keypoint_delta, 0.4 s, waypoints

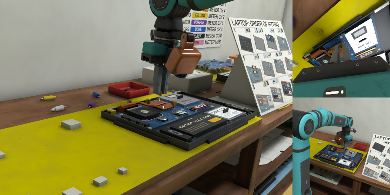R 59 217 884, -1 100 0, 85 1 53, 11. Camera 1086, 3 27 96, 100 -10 0

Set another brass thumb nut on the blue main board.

R499502499511500504492500494
